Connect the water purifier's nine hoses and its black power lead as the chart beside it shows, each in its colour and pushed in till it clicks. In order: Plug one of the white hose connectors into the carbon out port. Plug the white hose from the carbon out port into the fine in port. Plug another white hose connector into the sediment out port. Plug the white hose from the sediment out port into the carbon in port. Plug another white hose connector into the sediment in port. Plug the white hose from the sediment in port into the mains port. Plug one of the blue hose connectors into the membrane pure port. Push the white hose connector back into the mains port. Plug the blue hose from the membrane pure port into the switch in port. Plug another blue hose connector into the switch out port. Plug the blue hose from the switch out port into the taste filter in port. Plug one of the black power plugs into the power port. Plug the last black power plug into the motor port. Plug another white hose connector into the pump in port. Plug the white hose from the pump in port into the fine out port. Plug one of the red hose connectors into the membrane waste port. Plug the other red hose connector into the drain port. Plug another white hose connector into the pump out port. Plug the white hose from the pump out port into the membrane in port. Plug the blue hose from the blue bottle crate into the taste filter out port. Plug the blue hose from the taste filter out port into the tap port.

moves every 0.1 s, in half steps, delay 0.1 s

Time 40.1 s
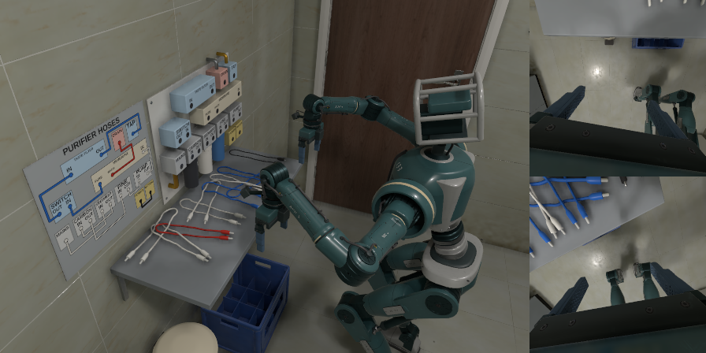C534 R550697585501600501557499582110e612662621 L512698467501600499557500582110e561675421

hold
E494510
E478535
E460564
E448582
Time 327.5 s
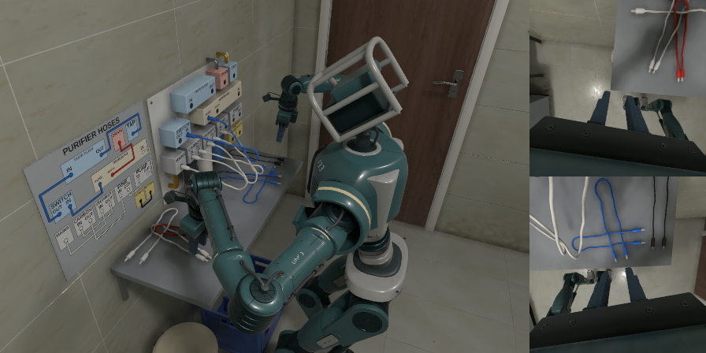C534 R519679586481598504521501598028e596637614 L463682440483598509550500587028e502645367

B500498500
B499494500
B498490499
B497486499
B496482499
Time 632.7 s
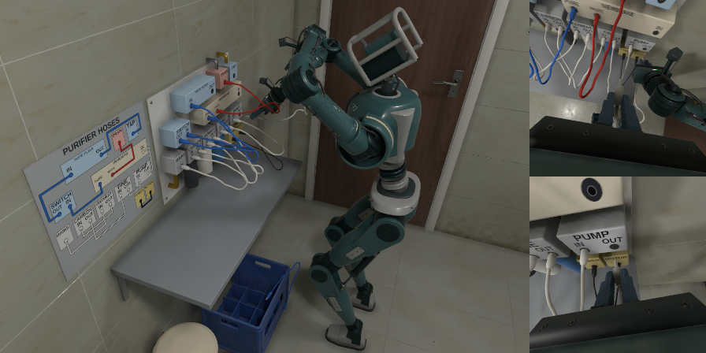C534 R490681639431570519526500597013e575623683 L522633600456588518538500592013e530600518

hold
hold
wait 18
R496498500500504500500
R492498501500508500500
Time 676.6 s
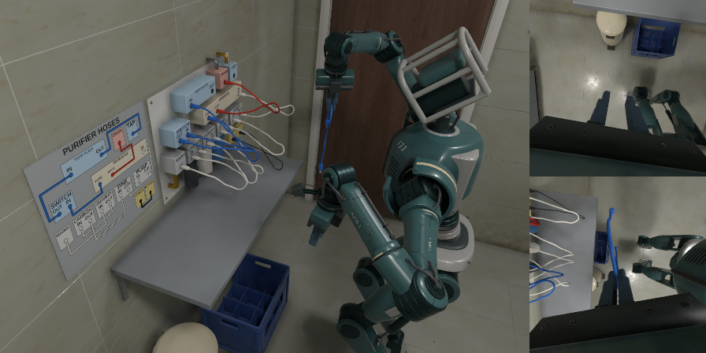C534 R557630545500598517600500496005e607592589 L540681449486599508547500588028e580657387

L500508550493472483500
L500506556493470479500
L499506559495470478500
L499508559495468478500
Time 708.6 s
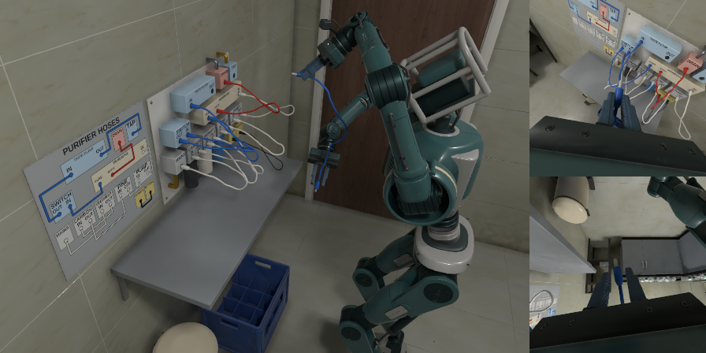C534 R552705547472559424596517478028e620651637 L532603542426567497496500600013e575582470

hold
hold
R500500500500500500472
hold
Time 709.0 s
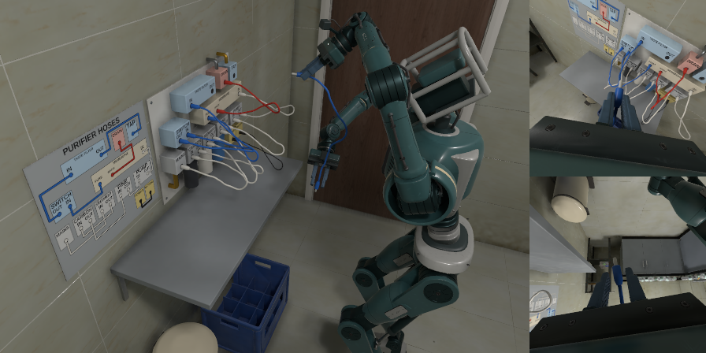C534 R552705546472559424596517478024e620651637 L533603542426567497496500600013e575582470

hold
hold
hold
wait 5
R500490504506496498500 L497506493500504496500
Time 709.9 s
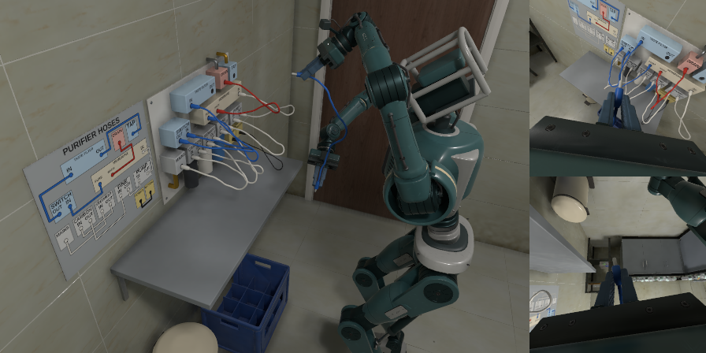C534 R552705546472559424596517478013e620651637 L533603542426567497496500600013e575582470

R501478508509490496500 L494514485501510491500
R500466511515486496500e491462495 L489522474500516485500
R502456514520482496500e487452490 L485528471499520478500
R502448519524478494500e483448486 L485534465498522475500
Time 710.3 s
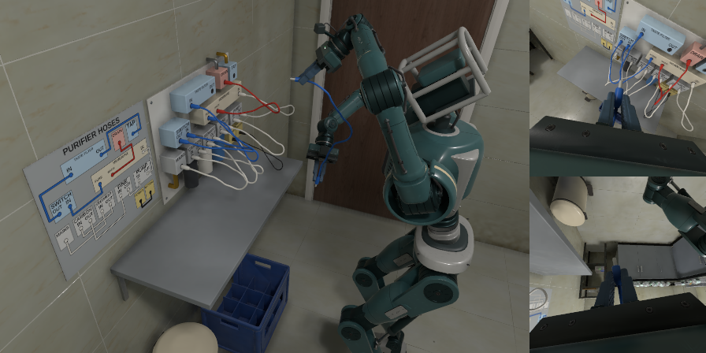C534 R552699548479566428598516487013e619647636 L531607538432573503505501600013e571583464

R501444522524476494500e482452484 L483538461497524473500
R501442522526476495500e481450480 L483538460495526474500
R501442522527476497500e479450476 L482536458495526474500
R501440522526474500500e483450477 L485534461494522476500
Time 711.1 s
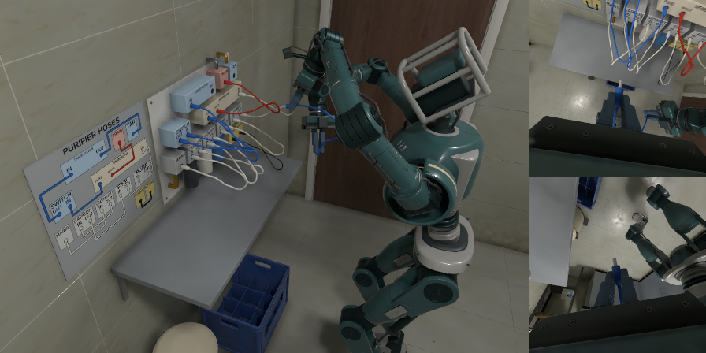C534 R553673558504591458595511531013e611624626 L525621522464592514537500593013e555596445

R497440523525474507500 L498502496499502498500
R497442523525474509500 L500500500
R495442524525476509500e498456470
R494440522524476509500
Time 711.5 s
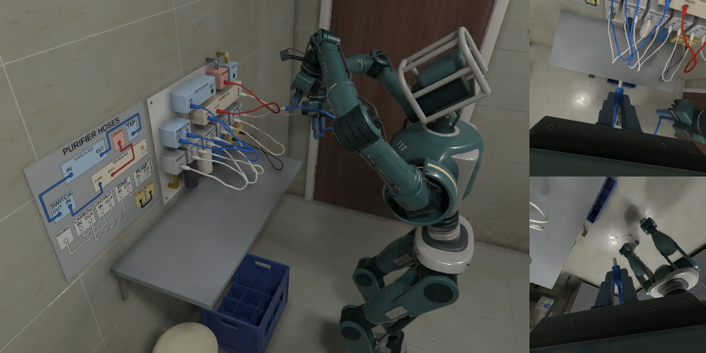C534 R552661563504597476586509550013e610615620 L525621522465593514538500592013e555596444

R494440522524474509500
R494442522523474512500
R494442522523474514500
R494440522522474515500
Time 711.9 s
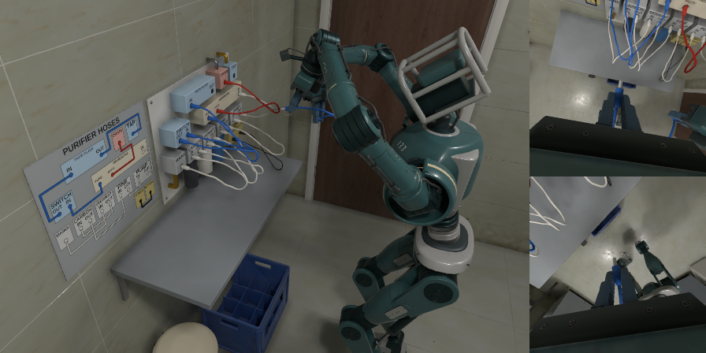C534 R551649567499600492576506565013e610610616 L525621522465593514538500592013e555596444

R493440520520474515500e514470483
R492440521518474516500e518472486
R492440521518474516500e517476488
R491440519519474518500
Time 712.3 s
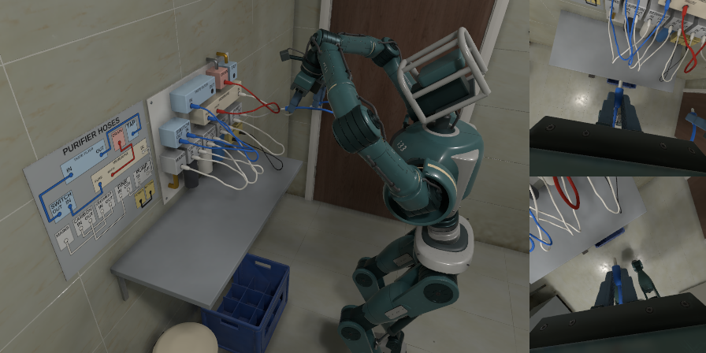C534 R549635572485599507559503580013e614602612 L525621522465593514538500592013e555596444

R493442518517474519500
R492446517514476518500
R491452515512480517500
R494462511508484514500
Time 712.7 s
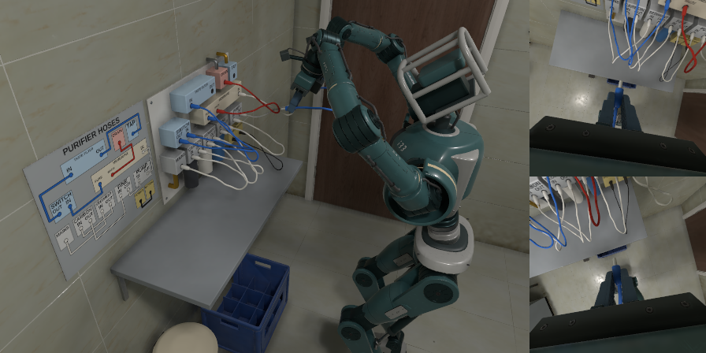C534 R548624575472595513546501589013e617600612 L525621522465593514538500592013e555596444

R497472508507488510500
R497486503504492505500
hold
hold
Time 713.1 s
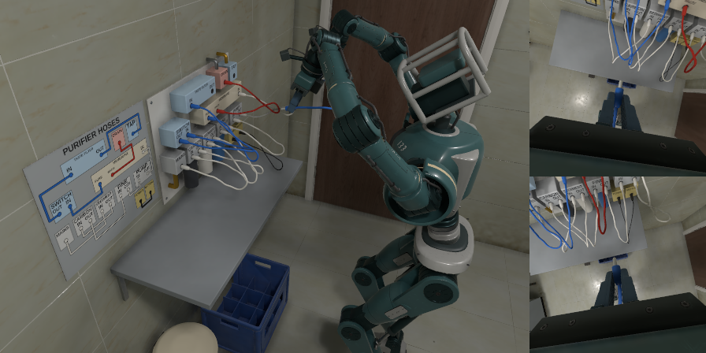C534 R547619577465593515538500592013e619599612 L525621522465593514538500593013e555596444

hold
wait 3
B506498500
B518493500
B533488500
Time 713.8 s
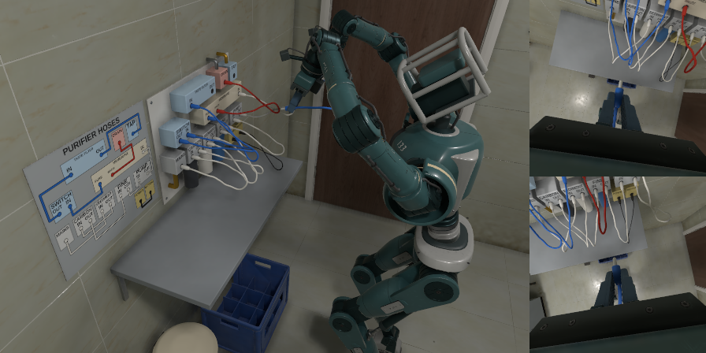C534 R546619577465592515538500592013e616599614 L524621523465592515538500592013e552596446

R494504507 B544484500
B551481500
B551481500
B546483500
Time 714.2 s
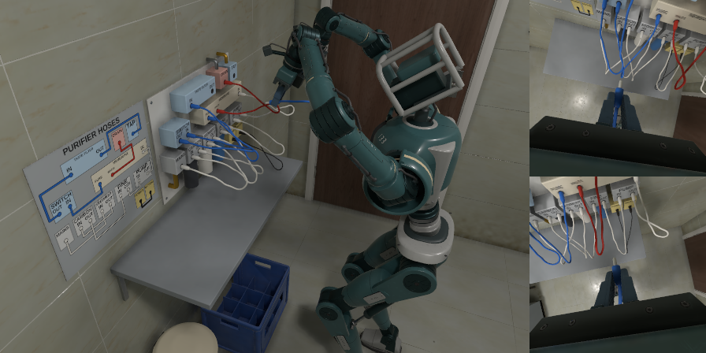C534 R531619592465593515538500592013e600599629 L509621537465593514538500593013e536596461

B535488500
B520493500
hold
hold
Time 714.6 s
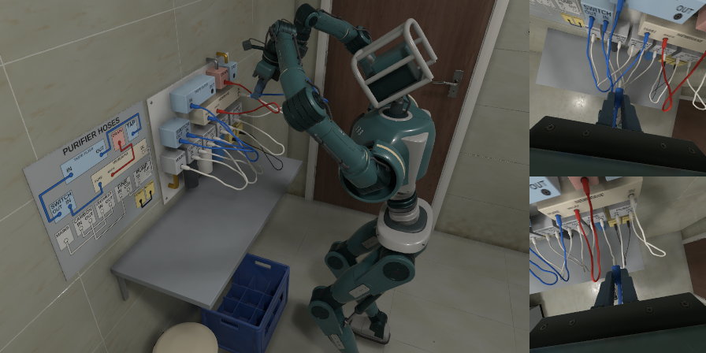C534 R520620602466593514538500592013e592599636 L498622547466593514538500593013e528596469

hold
hold
hold
hold
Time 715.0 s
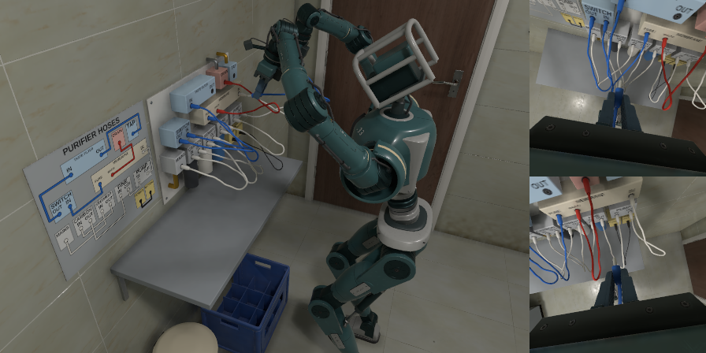C534 R521619601465593515538500592013e593599636 L499621546465593515538500592013e529596468

hold
hold
hold
hold
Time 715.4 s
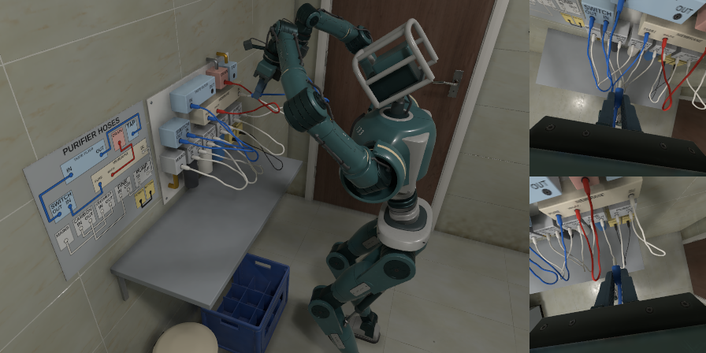C534 R521619601465593515538500592013e593599636 L499621546465593514538500593013e529596468

hold
hold
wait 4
R500506515502498504500 L493504514502502504500
R499512533503496507500 L485510530502502506500
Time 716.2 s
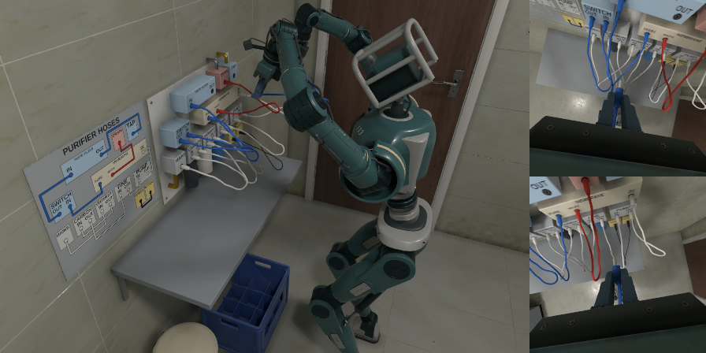C534 R521619601465592515538500592013e593599636 L499621546465592515538500592013e529596468

R498516551503494512500 L477516547504504509500
R498520562504492514500 L470520557505506511500
R500524572505490517500 L464524568506506515500
R499528579506490519500 L461528576507508517500
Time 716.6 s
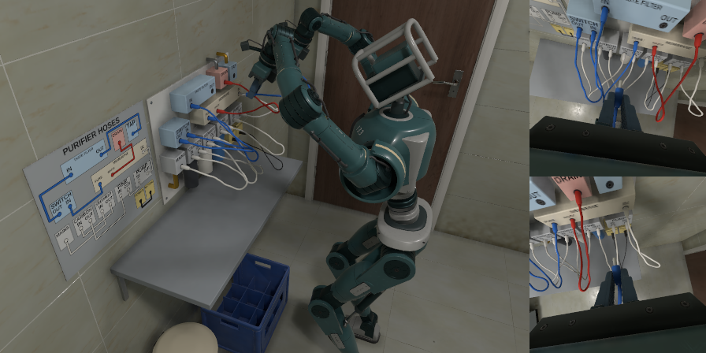C534 R521624614454587516533500594013e600607647 L492626559458589519542500591013e526598477

R498526577506490519500e553542547 L459530581507508517500e489508550
R499522568504492515500 L457528582509508516500e490508552
R501516552503494512500 L456526580510508518500e488514553
R499514538504496509500 L454528574509508516500e487520551
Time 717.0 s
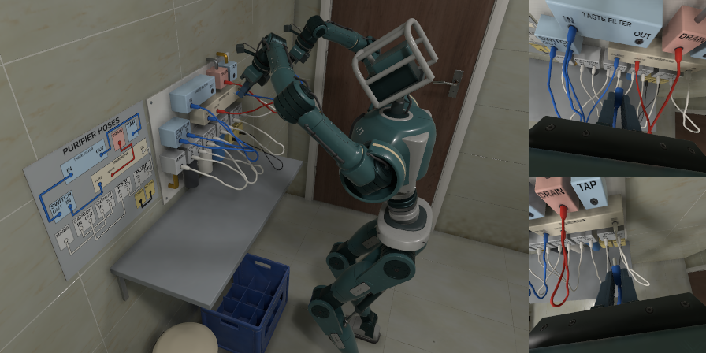C534 R520629629443581516527501596013e610615656 L483632576449582527547500588013e523600488

R500508520 L450526561507506512500e487522545
R501502506501498502500 L449520544506504508500e487522536
L457514527
L468510516502502504500
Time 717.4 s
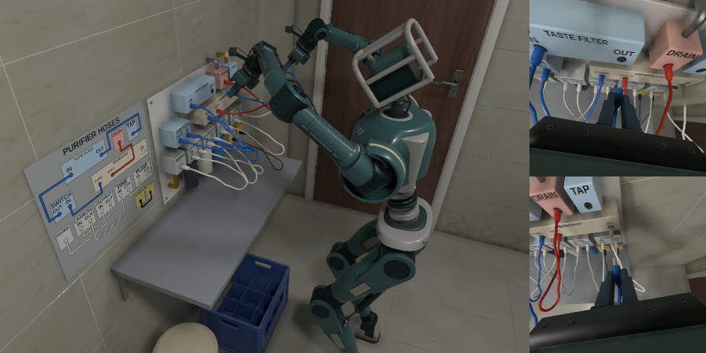C534 R520630632440579516526500597013e612617657 L473637586445578531550500587013e520605497

L480506509
L488502503
hold
hold
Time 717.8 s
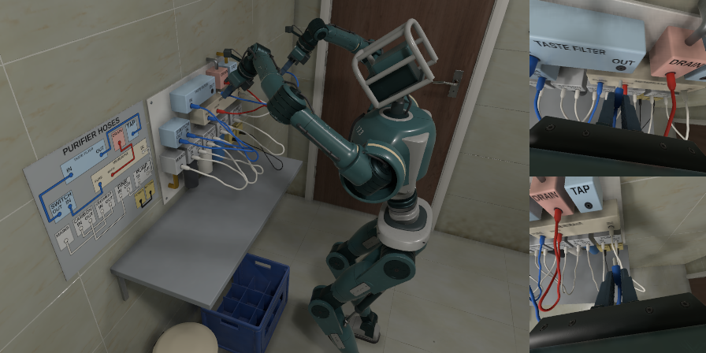C534 R520630632440579516526500597013e612617657 L470638587445577532550500587013e519606498

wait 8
L497500503500496500500
L493500505500492500500
L492500506500490500500
L492500506500490500500
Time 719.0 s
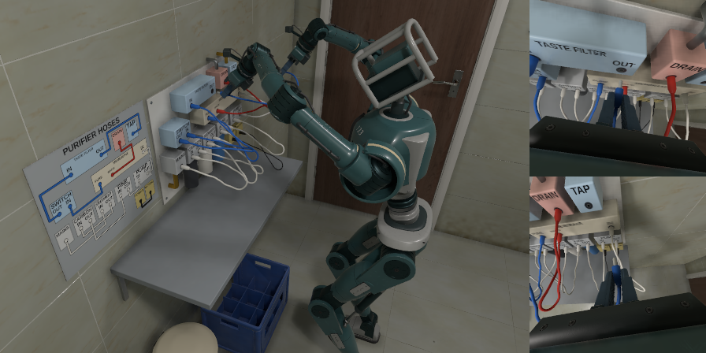C534 R520630632441579516526500597013e612617657 L469638588443577529546500589013e520606500

L491498504500490500500
L492498506500490500500
L490498507500492500500
L488500507500494500500
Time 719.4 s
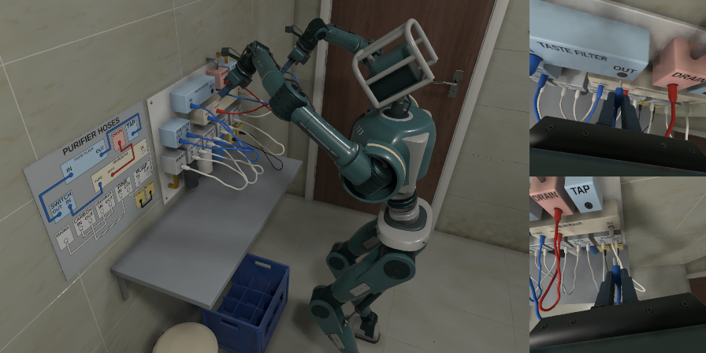C534 R520629632440579516526500597013e612617657 L467637589442577525540500592013e521607505

L485500504
L486500504
L489500505
L490500507
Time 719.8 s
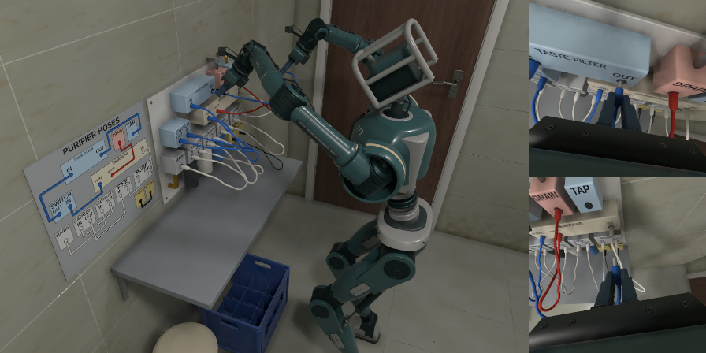C534 R520629632440579516526500597013e612617657 L464637591441577525538500592013e521608507

hold
hold
hold
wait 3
L491502504
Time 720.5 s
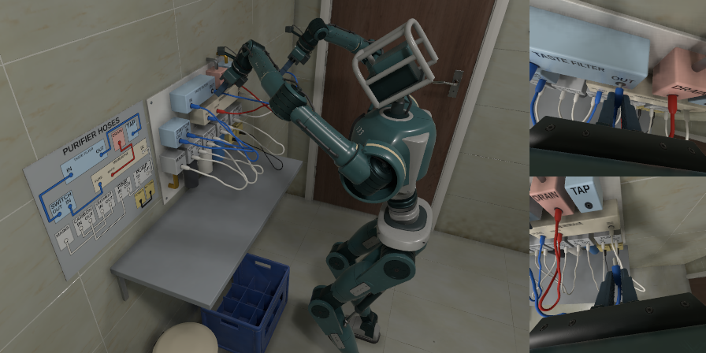C534 R520629632440579516526500597013e612617657 L463637591441577524538500592013e521608508

L485502506
L483502505
L479502507
L475502508
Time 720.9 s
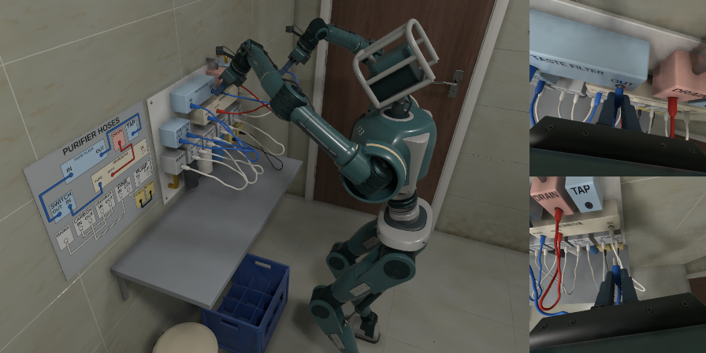C534 R521629631440579516526500597013e612617657 L462637591442578524538500592013e521609510

L475502508
hold
hold
hold
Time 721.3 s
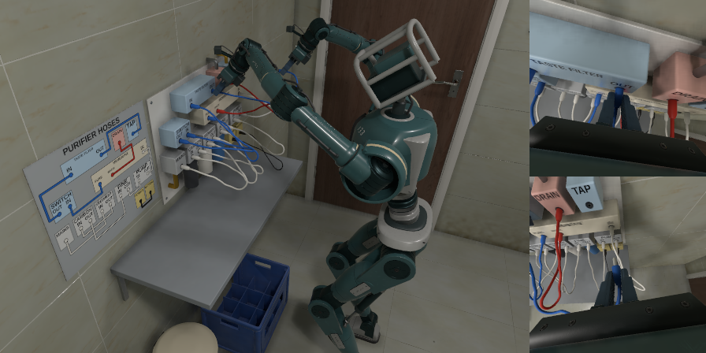C534 R521629631440579516526500597013e612617657 L461637592443579524538500592013e521611512

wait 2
L481504506
L485504504
L491504504
L496502502e502490490
